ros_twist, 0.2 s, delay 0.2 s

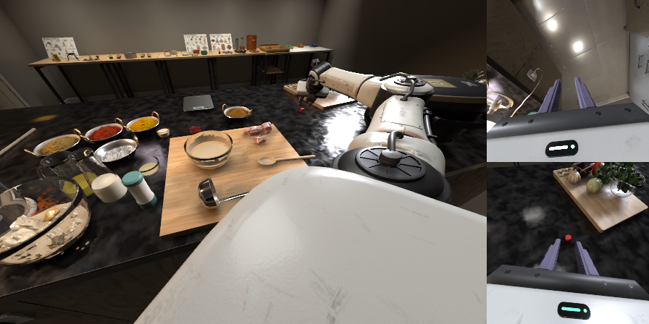R 284 -938 72, 24 -67 -70, -94 -33 0, 38. L 348 393 194, 30 17 -94, -49 87 1, 36. Base. Head -58 42. Camera 114 -71 409, 39 -63 -67, -85 -53 0

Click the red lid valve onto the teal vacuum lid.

right_twist: {linear: {x: 0.025, y: -0.082, z: -0.068}, angular: {x: -0.06, y: -0.03, z: -0.01}}
right_gripper: {position: 0.038}
left_twist: {linear: {x: 0.000, y: 0.000, z: 0.000}, angular: {x: 0.00, y: 0.00, z: 0.00}}
left_gripper: {position: 0.036}
cmd_vel: {linear: {x: 0.000, y: 0.000}, angular: {z: 0.00}}
head: {pan: 0.00, tilt: 0.00}
